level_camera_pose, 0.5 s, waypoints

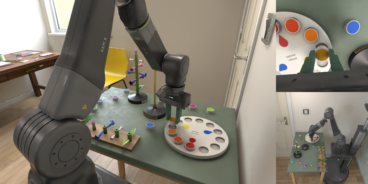R 128 401 580, 0 100 0, -76 0 65, 31. Base. Camera 1258, -1 43 90, 100 3 0
R532600395500600500424500565031 B500500500

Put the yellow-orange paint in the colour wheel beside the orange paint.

R532605395500600500424500565028
